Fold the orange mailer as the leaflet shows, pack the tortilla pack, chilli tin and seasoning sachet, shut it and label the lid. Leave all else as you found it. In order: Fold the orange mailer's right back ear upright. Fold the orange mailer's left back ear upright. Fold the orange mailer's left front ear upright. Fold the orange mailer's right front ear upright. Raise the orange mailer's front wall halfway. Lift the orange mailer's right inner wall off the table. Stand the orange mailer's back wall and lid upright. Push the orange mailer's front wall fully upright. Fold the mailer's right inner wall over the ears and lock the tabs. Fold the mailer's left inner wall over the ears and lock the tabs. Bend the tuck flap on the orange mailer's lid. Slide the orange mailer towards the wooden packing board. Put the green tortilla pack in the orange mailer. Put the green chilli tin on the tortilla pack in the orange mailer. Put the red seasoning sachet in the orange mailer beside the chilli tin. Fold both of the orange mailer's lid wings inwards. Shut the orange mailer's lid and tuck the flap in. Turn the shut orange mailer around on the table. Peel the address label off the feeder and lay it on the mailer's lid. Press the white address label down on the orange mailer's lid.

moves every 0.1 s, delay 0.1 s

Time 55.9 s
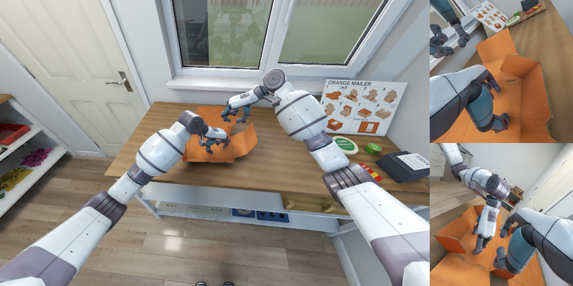C548 R520619396479598504403478506019t524530634i529583635m509555588e603611304 L505651377502600501412503453041t520483647i522398650m508446593e404632289 E500548

R491520552505506505500t500497499i496506500 Lt502499500
R491520552505507505500
R490520551505507505500 Li499502500
R491523547505506505500
R491524541505505504500 Lt502500499
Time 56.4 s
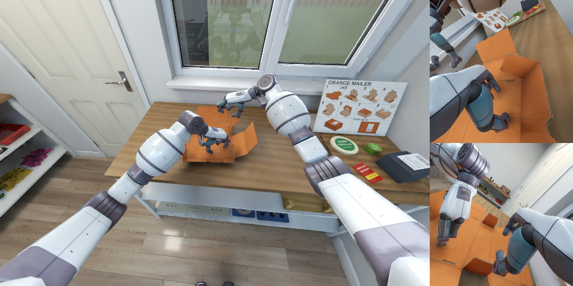C548 R515628421470595513406468515027t524525634i525591635m509554593e589609312 L505651376502600501412502453041t521483647i522398649m508446593e404631289 E500548

R493528531504505502500 Lt503500500
R493531520 Li500502501
R494534510502502500500 Lt502500500
R494536504
R496527497
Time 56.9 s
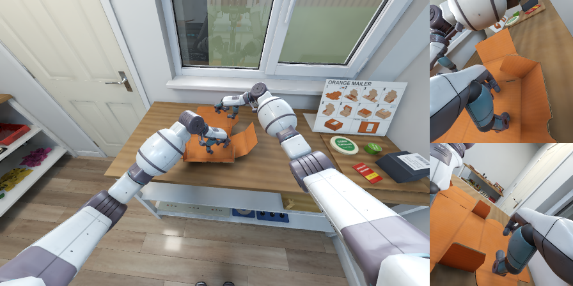C548 R511642432467593518408464518027t524525634i525591635m509554593e580611314 L505651376502600501411502454040t522483646i521399649m508446593e404632289 E500548

R497511491
R500495486
R500485483
R500481480e519506488
R500480478e520506488 Li500502502
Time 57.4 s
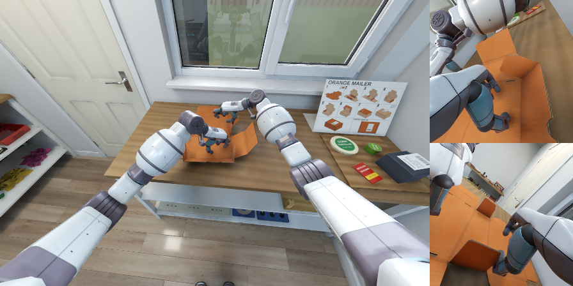C548 R510642426468593519408464518026t523525634i525591635m509554593e586616309 L505651376502600501412503454040t522483646i521399649m508446593e404632289 E500548

R499483475e520508486 Lt501500500
R499486472t504500500
R499490470
R499495469t505499500
R499501469t506498500 Li500501501
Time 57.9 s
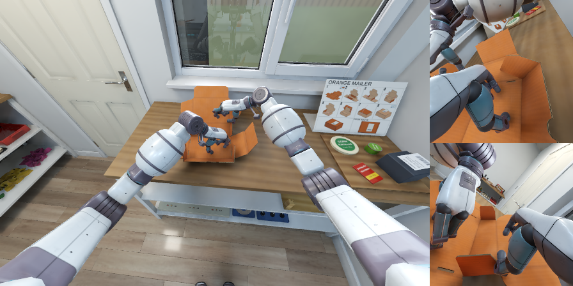C548 R510634412468593519408465518025t522526633i525591635m509554593e595620300 L505651376503600502412504453040t522483646i521399650m508446593e404632289 E500548

R500505470 Lt499500500
R500510473t505498500
R500513477
R499512485 Li501501500
Rt502498501
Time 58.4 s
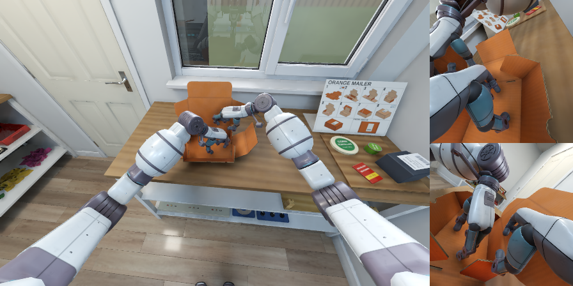C548 R510635398469593519408465518026t526526632i525591635m509554593e601625291 L505651376503600502412504453040t522482646i521399650m508446593e403632289 E500548

R500506501 Li501501500
Rt501498502
Rm500501501
Rt500498502
Rt500498501 L499502501t501502504i501501506
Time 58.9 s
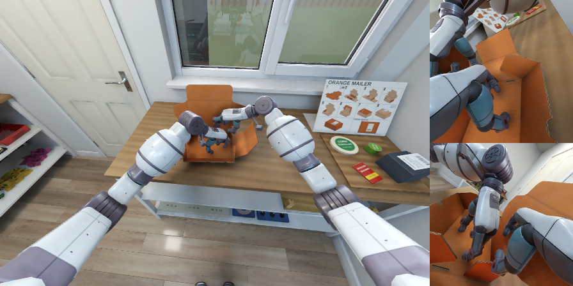C548 R510635397469593519408465518027t526525633i525591635m509554593e601625291 L505651376502600501412503453040t522482646i521398649m508446593e404632289 E500548

L498489501t501505506i501500506
L496478502497499499500t501505506i501496506
Rt500498501 L493470503496497494500t499504504i500495502
Rt499498501m499500500 L488471502494495489500t500504502i499497500
L484475502493493486500t502503501i499499499
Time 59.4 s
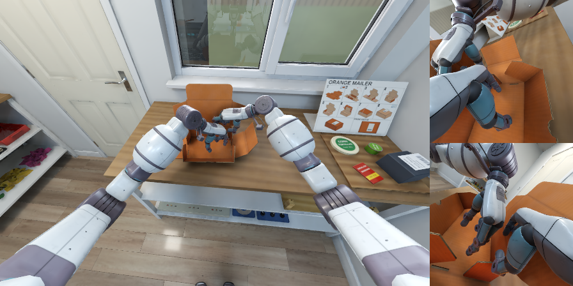C548 R510635396469593519408466518027t525525633i525591635m509555593e601625291 L503641376507600498413505451048t522488653i522394656m508446593e402630290 E500548

L482477503492492484500t499501500i499500499
L482478503491491483500i500500499
Rm501500500 L482479503492491483500
Rt499499500 L482480502492491483500
L481481501492492483500
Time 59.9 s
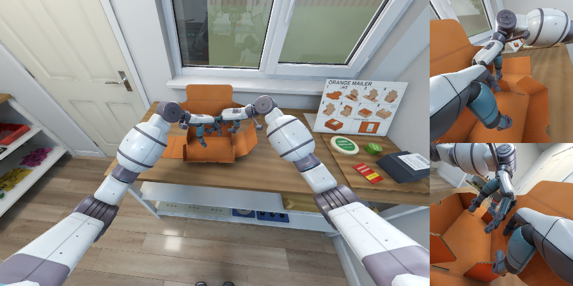C548 R510635396469593519408465518027t525525633i525591635m508555593e601625291 L495629376536593488425520437050t521490653i521394655m508446593e397633282 E500548

L481483500492492483500
L481487499492492483500
L480490497492491483500
L479492495492491483500
L478493494492491483500
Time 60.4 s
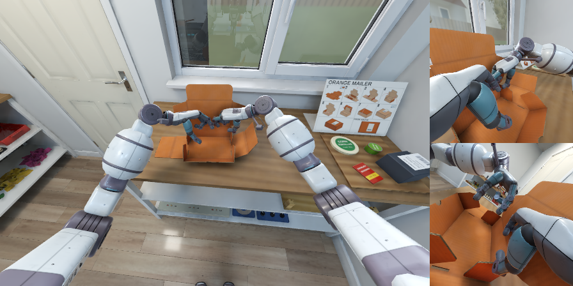C548 R510635396469593519408466519027t524525633i525591635m509555593e601625291 L486620375563576483443531424050t521490653i521394655m508446593e395639271 E500548

L478496492492492483500
L478499491492492483500e506517465
L478502490492492483500
Rt500498501 L478503489492491483500
L478504489492491483500
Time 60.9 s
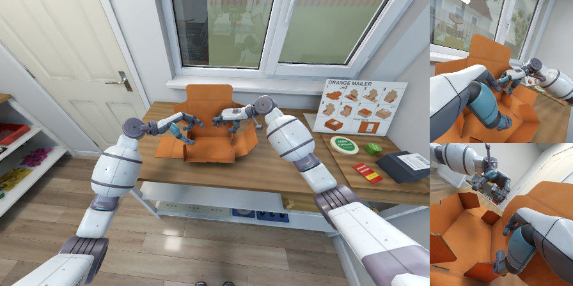C548 R510635397469593519408465518027t524525633i525591635m509555593e601625291 L475617371585551485464533413050t521490653i521394655m508446593e397647254 E500548

L478505489492492483500
L480511490492492483500
L483518492492492483500
L486526493493492483500
Rm500500499 L488530493493492483500
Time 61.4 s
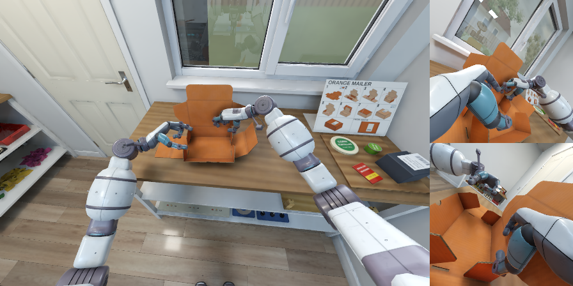C548 R510635397469593519408466518027t524525633i525591635m509555593e601625291 L465622366598519495489527404050t521490653i521394655m508446593e405654236 E500548

L492525495494494488500
Rm500499499
hold
L501501502500500500500
Rm500500501
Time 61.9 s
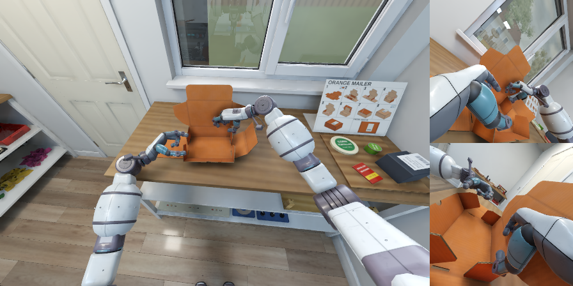C548 R510635397469593519408466519027t524525633i525591635m509554592e601625291 L463627365600508499497523403050t521490653i521394655m508446593e411657229 E500548

Rt500499502 Le489497499
Le471491497
Le458485497
Le456482498
Rt499498500 L499501501e457481500
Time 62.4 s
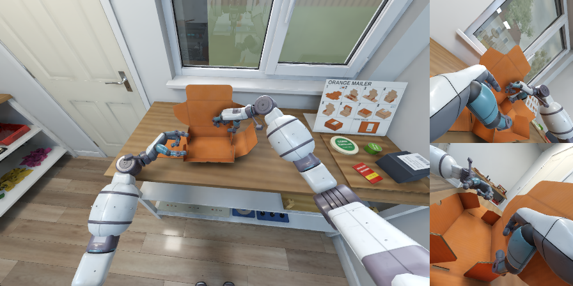C548 R510635396469593519408466518026t524525634i525591635m509554593e601625291 L463627365600508499497523403050t521490653i521394655m508446593e397652229 E500548

Rm500501500 Le460480501
Le462479503
Le465479504
L499502501e467479505
Le469479506
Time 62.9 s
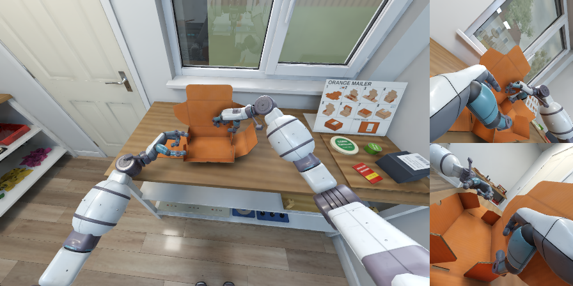C548 R510635396469593519408466519027t524525633i525591635m509555593e601625291 L463627365600508499497523403050t521490653i521394655m508446593e378641231 E500548

Le471478507
Rm500499500 Le474478507
Rt500498500 Le477479507
Le479481507
hold
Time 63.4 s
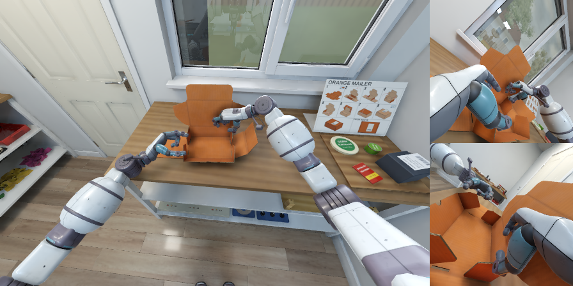C548 R510635396469593519408466519027t524525633i525591635m509554593e601625291 L463627365600508499497523403050t521490653i521394655m508446593e366631235 E500548

Rt500499501
L500501501
Rm500501500
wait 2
L500505504
L500509509
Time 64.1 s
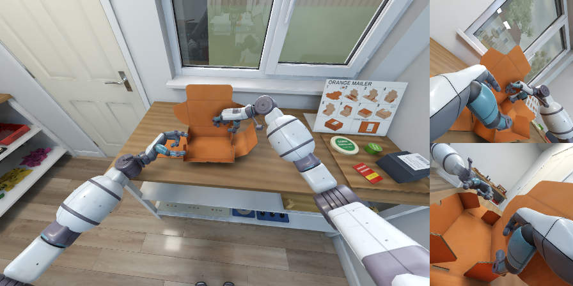C548 R510635396469593519408466519027t524525633i525591635m509555593e601625291 L463627365600508499497523403050t521490653i521394655m508446593e365630235 E500548

Rt500498501 L500512512
L500511513
L500508519497499501500
L500506527495499501500e498492525
Rm499499500 L499506533494499501500t494499500e498490530
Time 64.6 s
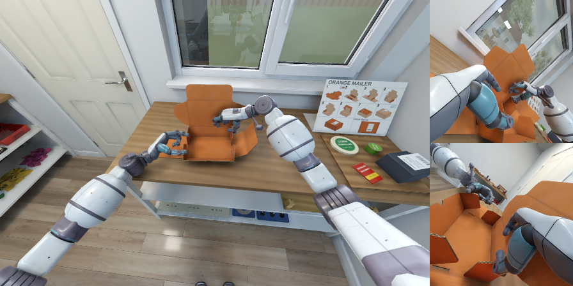C548 R510635397469593519408466518027t524525633i525591635m509555593e601625291 L463631372600508499497520402051t527491653i521394655m508446593e367631243 E500548

L499509533494499501500t492499500e502493529
Rt501499501 L500509523t490499499e503497519
Rm501500500 Lt489500499
Lt488501499
Rt500498501 L500504500501500500500t487502499
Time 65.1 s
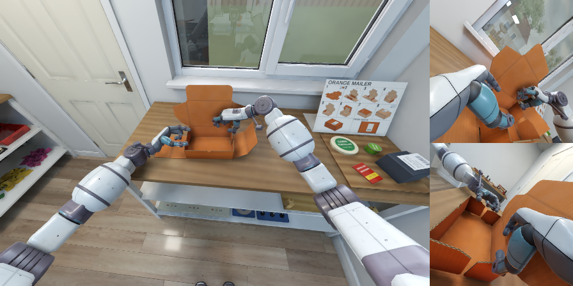C548 R510635396469593519408466519026t525526633i525591635m508554593e601625291 L463632382600508499498513401048t527488653i521394655m508446593e367628251 E500548

Lt486503499
Lt486503499
Rm500501500 L500505501t485504499
L500509503498500500500
L500514505495500501500t485505498
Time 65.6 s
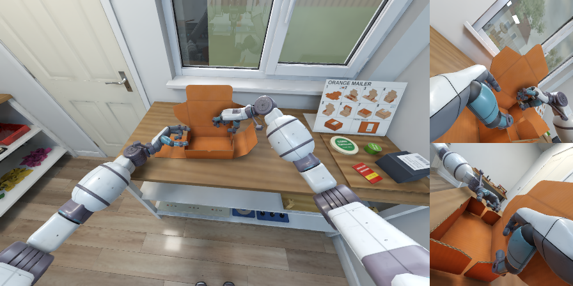C548 R510635397469593519408466518027t524525633i525591635m509554593e601625291 L463632382600508499498512401048t524488654i521394655m508446593e367627252 E500548

L500518504492500501500t484505498
L500520501492500501500t483507498
L500518499495500501500t482508498
L501516499498500501500t481509497
L501516499t479510497
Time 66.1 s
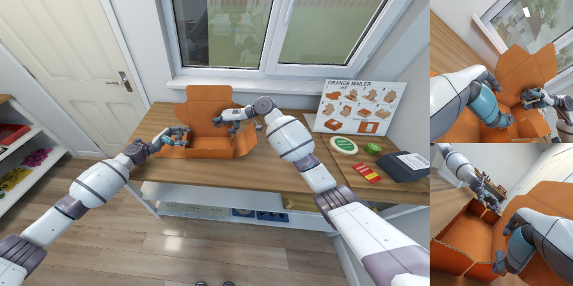C548 R510636397469593519408465518027t525525634i525591635m509555593e601626292 L463635384600508497497500400045t526486653i525396655m508446593e363623256 E500548

Rm499499500 Li496497499
R500504505 Lt478511497i496496499
R505492501498498501500 Lt477511496i495495499
R511478496496496500500m500500499 Lt475512496i494494499
R521467490494492499500
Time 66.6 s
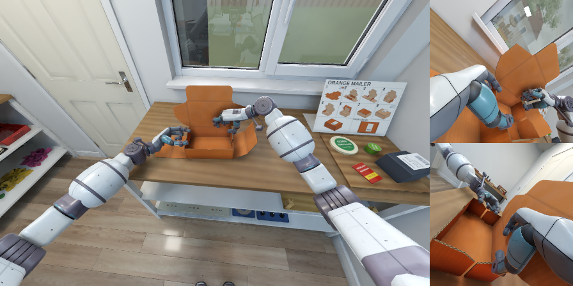C548 R511633395468593517408465517028t525524634i525591635m508554593e603624292 L463635384600508497497499400047t526488653i525397655m508446593e363622255 E500548

R528466484492490498500t499501499m501500500 L501516498t474510496i493493499
R537472483492490497500 Lt474509496i493492499
R542479486494491497500 Lt488504500i497499500m500500499
R549487492496494496500 Lt495496501i499506500m500500497
R553493495497496496500 Lt496488500i500512499m500501496
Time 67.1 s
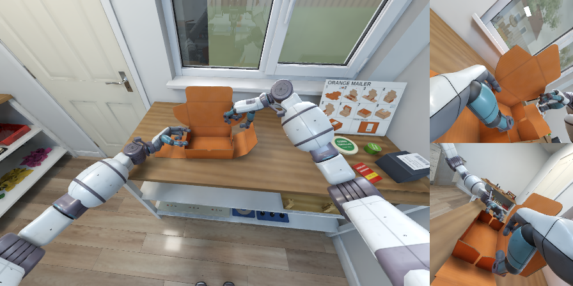C548 R528619387471596504405470506027t524525633i525591635m509554593e614614293 L463635384600508497498499400049t527491654i524397655m508446593e363623255 E500548

R554497497498497496500 Lt494486499i498514499m500500496
R555499497499497496500 Lt493492499i497508499m500500496
R555501498499498496500 Lt493500500i496500500m500500496
R555504499499499496500 Lt492504500i496495500m500500496
R555508500 Lt492506500i496494500m500500496
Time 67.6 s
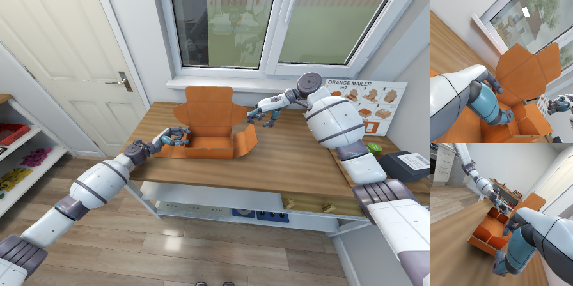C548 R556617383477597501403477503027t524525633i525591635m509554593e626608287 L463636384600509498497501400035t530480654i526404655m509446586e364624254 E500548

R552510501499499498500 Lt492507500i496494500m500500497
R535509501 Li496494499m500499499
R514504502 Lt491507499i495493499m500500502
Lm500500503
Lm500500504
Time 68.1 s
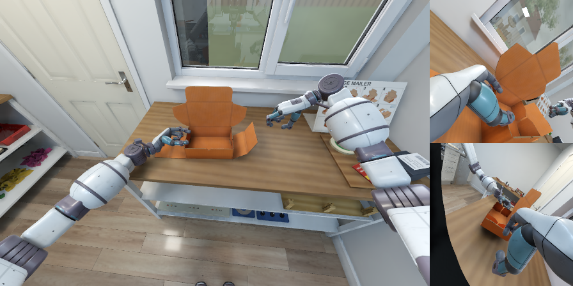C548 R574620383478598501402478502027t524525633i525591635m509554593e631606284 L463635384600509498497501400040t531484654i526402655m509446584e364624254 E500548

Lt491505500i496493500m500500504
hold
R500503503 Lm500500503
R500503503 Lt490504500
hold
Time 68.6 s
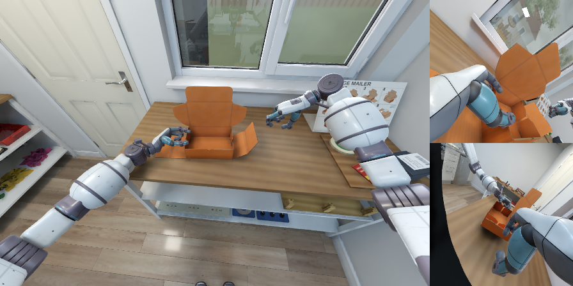C548 R573620383479598501402479502027t524525633i525591635m509554593e631606284 L463635384600509498497501400043t531487654i526401655m509446589e364624254 E500548

Lm500500501
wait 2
Rt500500501i500501502 Lm500500501
Rt500495508i498508510
Rt501482518i497522518
Rt501471518i498528515
Rt498469509i499527505
